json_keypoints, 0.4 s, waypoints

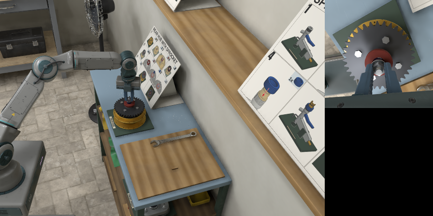R 561 401 979, 1 2 -100, 100 -9 0, 18. Base. Camera 639 -905 2067, 5 75 -66, 100 -3 4
{"arm": {"points": [560.4, 399.1, 1098.8, 542.1, 403.0, 978.8, 580.0, 399.7, 978.9]}, "base": [0.0, 0.0, 0.000]}

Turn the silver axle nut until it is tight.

{"arm": {"points": [559.4, 399.8, 1099.6, 555.6, 410.4, 979.7, 566.4, 393.6, 979.6]}, "base": [0.1, 0.1, 0.000]}
